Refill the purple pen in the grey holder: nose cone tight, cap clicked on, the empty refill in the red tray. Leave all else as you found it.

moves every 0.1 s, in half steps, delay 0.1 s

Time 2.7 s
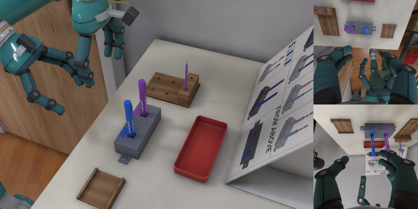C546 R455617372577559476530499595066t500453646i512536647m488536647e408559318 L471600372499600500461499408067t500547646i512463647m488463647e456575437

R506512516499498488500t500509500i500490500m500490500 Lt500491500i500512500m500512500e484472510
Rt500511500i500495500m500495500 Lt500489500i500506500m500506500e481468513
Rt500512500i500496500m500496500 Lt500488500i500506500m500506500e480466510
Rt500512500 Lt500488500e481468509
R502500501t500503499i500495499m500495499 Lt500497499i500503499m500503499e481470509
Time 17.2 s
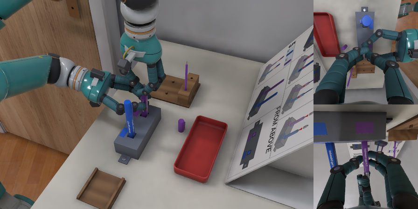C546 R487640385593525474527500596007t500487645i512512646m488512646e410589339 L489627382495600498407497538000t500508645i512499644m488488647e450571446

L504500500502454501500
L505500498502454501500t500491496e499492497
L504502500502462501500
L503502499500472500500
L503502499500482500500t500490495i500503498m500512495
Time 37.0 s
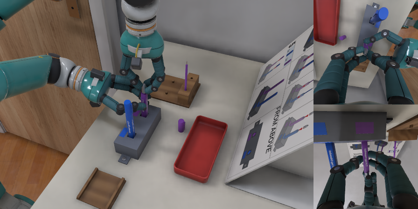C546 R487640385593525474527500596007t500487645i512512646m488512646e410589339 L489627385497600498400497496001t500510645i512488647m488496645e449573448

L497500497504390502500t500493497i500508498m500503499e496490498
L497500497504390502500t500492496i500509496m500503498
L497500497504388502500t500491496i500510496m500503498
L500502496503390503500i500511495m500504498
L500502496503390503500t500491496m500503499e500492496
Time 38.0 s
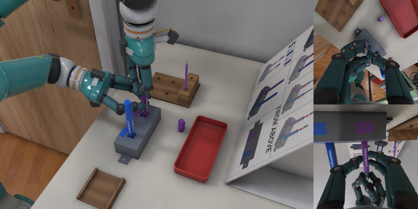C546 R487640385593525474527500596007t500487645i512512646m488512646e410589339 L489627383497600499552500414000t500509645i512489647m488499644e449569446

L506502496501388503500
L507500499501388503500e497490497
L506500501503390503500
Ri500493498 L506502501504390502500
L508502502504388502500
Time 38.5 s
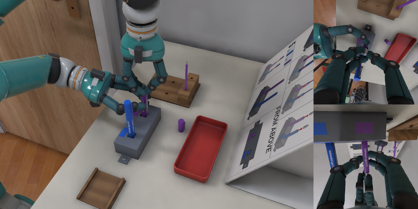C546 R487640385593525474527500596007t500487645i512512646m488512646e410589339 L490627382497600498600503502000t500509645i512489647m488499644e448567445

L507500503503390503500e497490497
L505502503503390503500e495486496
L505502504504390502500
L505500504504390502500
L504502506504390502500
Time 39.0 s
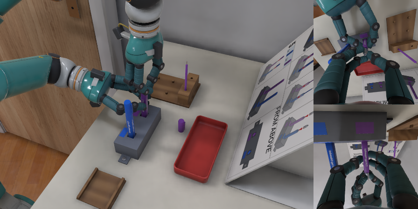C546 R487640385593525474527500596007t500487645i512512646m488512646e410589339 L491627383497600498550503587000t500509645i512489647m488499644e448565445

L502502505503400503500
L500500504503416503500e496492500
L501502503502444501500
L502502501500474500500t500494498i500508497m500500501
L502500501500494500500t500497499i500506498m500497501
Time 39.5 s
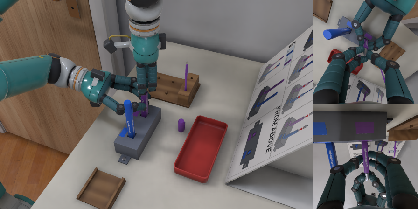C546 R487640385593525474527500596007t500487645i512512646m488512646e410589339 L491627384497600498489502599000t500509645i512489647m488499644e447564445

Lm500498501
L503502499
Lt500498499i500503499
Lt500499500i500501500m500501500
Lt500501500i500498500m500499500
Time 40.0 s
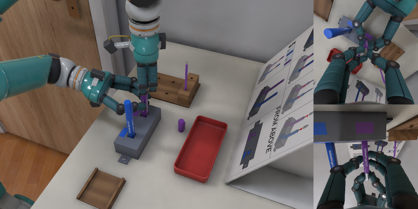C546 R487640385593525474527500596007t500487645i512512646m488512646e410589339 L491627384497600498488502599000t500511645i512489647m488497645e447564445

Lt500503500i500497500m500498500
Lt500504500i500496500m500496500
L502502501t500507500i500493500m500489501
Lt500505500i500496500m500489502
Lm500490502
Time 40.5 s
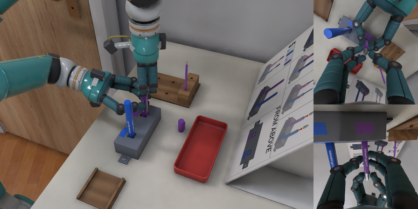C546 R487640385593525474527500596007t500487645i512512646m488512646e410589339 L491627384497600498488502599014t500517646i512483647m488489646e447564445

Lm500494501
Li500501499
L503500499500514500500
L503500499498540499500m500499500
L502502496498570499500
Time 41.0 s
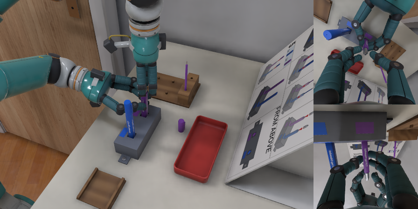C546 R487640385593525474527500596007t500487645i512512646m488512646e410589339 L491627384497600498502502600017t500518646i512483646m488484647e447565445

L502502496498594499500e503504497
L503500495496606498500
L501500494496610498500
L498502495496610498500e503504499
L497500497497612497500
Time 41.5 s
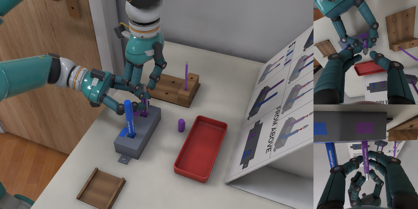C546 R487640385593525474527500596007t500487645i512512646m488512646e410589339 L491627383496600498577504564017t500518646i512483646m488483647e448566445

L497500497497612497500
L496502498496612498500
L496500500496610498500e500504504
L497500501496610498500
L497500503496610498500
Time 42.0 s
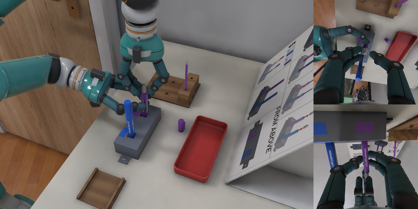C546 R487640385593525474527500596007t500487645i512512646m488512646e410589339 L489626382497600498590502456017t500518646i512483646m488483647e449568445

L496502505496610498500
L498500504496610498500e497504505
L498502504496612498500
L498500504496612498500
L499502506496610498500
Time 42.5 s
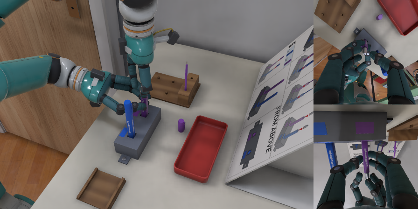C546 R487640385593525474527500596007t500487645i512512646m488512646e410589339 L488626383497600498508498400017t500518646i512483646m488483647e449570447

L501502507496612498500e497502505
L503500508496612498500
L504500506496612498500
L506502505496610498500
L506502505496610498500e501506503
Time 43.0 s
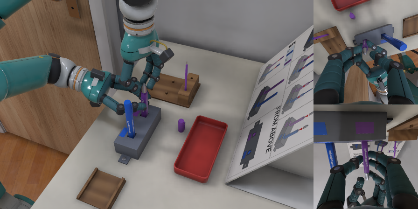C546 R487640385593525474527500596007t500487645i512512646m488512646e410589339 L488626385496600498418496443017t500518646i512483646m488483647e449572448

L507500503496612498500e499502502
L508500502496612498500e499502502
L508502502496610498500e503504499
L506500501496600498500
L505500498496584498500
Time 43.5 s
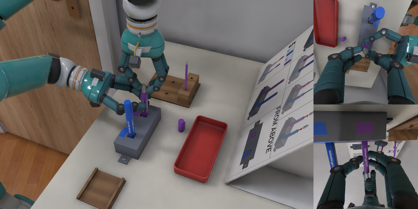C546 R487640385593525474527500596007t500487645i512512646m488512646e410589339 L490626385496600498408497540017t500518646i512483646m488483647e449573448

L504502500498556499500
L504502502500526500500
hold
hold
Lt500496500i500503500m500504500
Lt500495500i500504500m500505500
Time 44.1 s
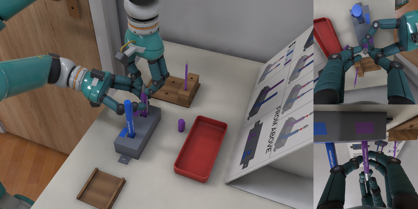C546 R487640385593525474527500596007t500487645i512512646m488512646e410589339 L490626385496600498421498562017t500517646i512484646m488484647e450574448

Ri500491497 L500502500t500495500m500505500
Lt500495500i500504500m500505500
Lt500495500i500504500m500505500
L502500501t500495500i500504500m500505500
Lt500499500i500499500m500505500
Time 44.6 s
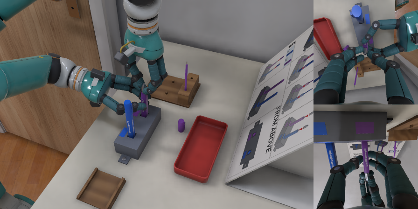C546 R487640385593525474527500596007t500487645i512512646m488512646e410589339 L490626385496600498421498562004t500511646i512488647m488491647e450574448

Lt500498499i500502499m500501499
Lt500494497i500505498m500503498
Lt500490495i500509497m500505497
Lt500488494i500511496m500507497
Lt500489495
hold
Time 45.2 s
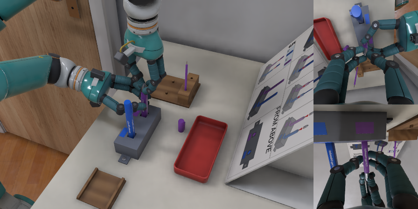C546 R487640385593525474527500596007t500487645i512512646m488512646e410589339 L490626385496600498421498562000t500509645i512488647m488498644e450574448

hold
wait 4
L503500499500496500500
L502500501500472500500
L500500500502444501500
L498500499504416502500e496490500
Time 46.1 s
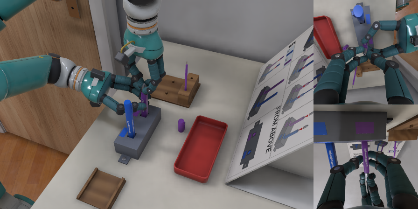C546 R487640385593525474527500596007t500487645i512512646m488512646e410589339 L490626385497600498413498549000t500508645i512488647m488499644e449574448

L498500499504398502500
L496500498504390502500
L496502498504390502500
L497500497504390502500e496490498
L497500497504388502500
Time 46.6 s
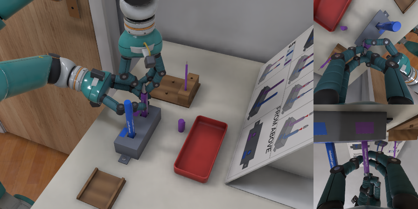C546 R488640385593525474527500596007t500487645i512512646m488512646e410589339 L489626385497600499406497466000t500508645i512488647m488499644e449573448

L500500496504388502500
L500502496504388502500
L500502496504388502500e497490497
L502500496504388502500
L504500495501390503500
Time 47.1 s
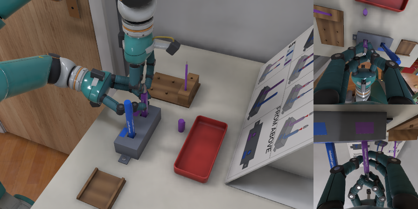C546 R487640385593525474527500596007t500487645i512512646m488512646e410589339 L488626383497600499483498402000t500508645i512488647m488499644e449570447

L504502495501388503500e500492496
L503500497504388502500t500491496i500511495
L503500497505388503500
L505502498503388503500e498490495
L507500499501390503500
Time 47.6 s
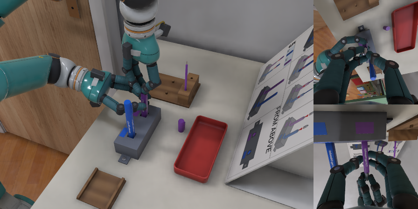C546 R487640385593525474527500596007t500487645i512512646m488512646e410589339 L489626382497600499577502436000t500508645i512489646m488499644e449569445

L506500501504388502500
L504502500504388502500
L504502502504388502500e497490497
L505500503503392503500
L504500502503408503500
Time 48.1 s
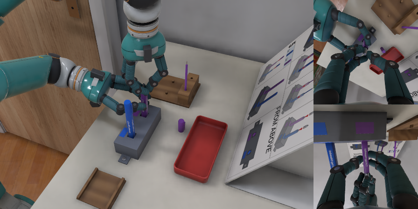C546 R487640385593525474527500596007t500487645i512512646m488512646e410589339 L491626383497600499590503544000t500509645i512489646m488499644e448566444

L504500502502428501500
L502494501500460500500
L502486501500486500500
L502474501t500492496i500509496m500501499
L502464501t500496498i500507498m500498501
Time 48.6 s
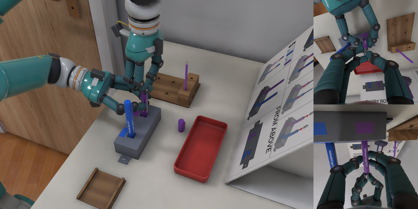C546 R487640385593525474527500596007t500487645i512512646m488512646e410589339 L491624383497600498563504578000t500508645i512488646m488499644e448565444

L504460502t500498499i500506498m500497501
L504462502e494484493
L502476501
hold
hold
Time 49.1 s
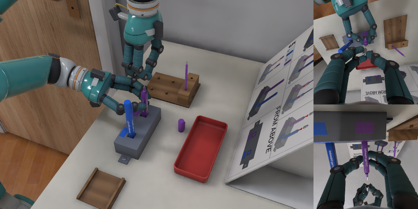C546 R487640385593525474527500596007t500487645i512512646m488512646e410589339 L491615383497600498563503578000t500509645i512488647m488496645e447562443

hold
L508502473500532500500
L513502449501566503500t500496498
L514502441501584503500i500507497
L514500445502590501500t500495498i500508497m500501500
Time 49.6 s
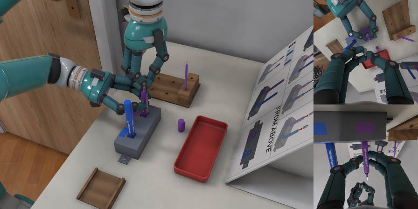C546 R488640385593525474527500596007t500487645i512512646m488512646e410589339 L493615375495600500588504547000t500509645i512488646m488496645e451562435

L515500449500592500500t500494498i500509497e521498446
L512500450500594500500t500493497i500509496m500503499e517498448
L511504457502594501500t500492497i500510496e517504453
L510510459502596501500t500491496i500512495m500504498e516508457
L509516462502596501500
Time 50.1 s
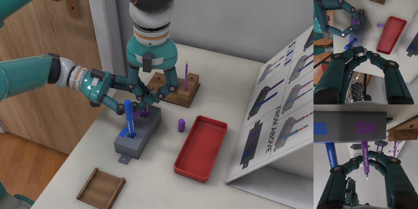C546 R488640385593525474527500596007t500487645i512512646m488512646e410589339 L495616362496600505592505462000t500508645i512488646m488498644e456563421

L508524464503594499500
L508532473503594499500
L507540479503594499500
L505544489500594500500e508516502
L503550495500596500500
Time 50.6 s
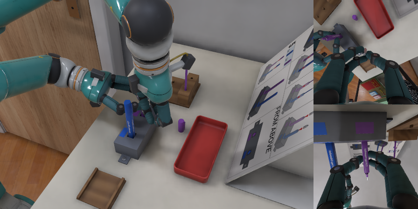C546 R488640385593525474527500596007t500487645i512512646m488512646e410589339 L497625355503600507528506404000t500508645i512488646m488498644e459568417

L501556498501594498500
L500568500503590499500
L502580501503564499500
L504592502501536498500
L502586501500516500500
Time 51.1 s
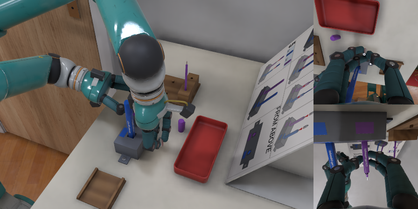C546 R488640385593525474527500596007t500487645i512512646m488512646e410589339 L497644355509600505463508408000t500508645i512488646m488498644e462577420

L502570501e506524501
L502546501e504512495
L502528501498500499500
hold
L502504501
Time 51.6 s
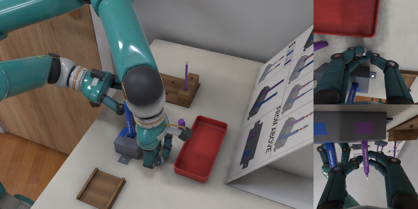C546 R488640385593525474527500596007t500487645i512512646m488512646e410589339 L497656355509600504461507408000t500508645i512488646m488498644e463581420

hold
hold
Lt500496499i500506498m500501500
Lt500501500i500501500m500501500
Lt500502500i500498500m500498500
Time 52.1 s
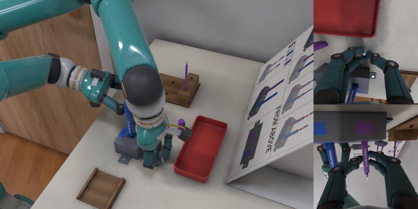C546 R488640385593525474527500596007t500487645i512512646m488512646e410589339 L497656355509600504461507408000t500509645i512488647m488498644e463581420

Lt500503500i500497500m500497500
Lt500503500i500496500m500495500
Lt500507500i500494500m500490501
Li500496500m500490502
Lt500505500i500499500m500491502
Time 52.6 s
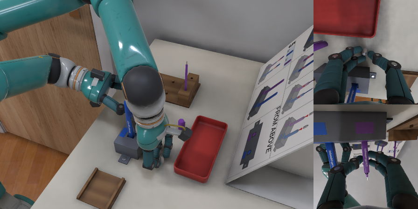C546 R488640385593525474527500596007t500487645i512512646m488512646e410589339 L497656355509600504461507408013t500515645i512482647m488490645e463581420

Li500501500m500494502
Lm500496501
L502494501i500501500
L502478501
L502456501
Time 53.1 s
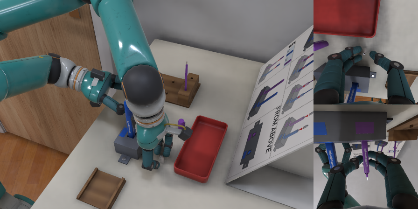C546 R488640385593525474527500596007t500487645i512512646m488512646e410589339 L497654355509600504461507408017t500518645i512483647m488484646e463580420

L500436500
L500418500500506500500
L502406501501514503500
L501400503499530502500
L498400508499548502500e483464512
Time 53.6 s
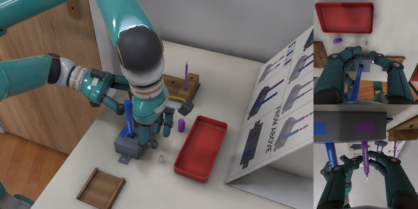C546 R488640385593525474527500596007t500487645i512512646m488512646e410589339 L497631355509600503450507414017t500518645i512483647m488483646e460572422

L493412530499560502500e479468532
L488434559499568502500
L482460582499570502500
L479484594499570502500
L478506596498566504500
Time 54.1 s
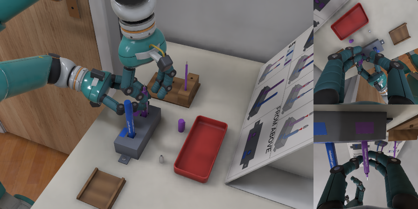C546 R487640385593525474527500596007t500487645i512512646m488512646e410589339 L493615371508600496409505459017t500518645i512483647m488483646e453569439

L480524590498558504500
L487538567499542502500
L495548531499524502500
L499550506
L503540499502502501500
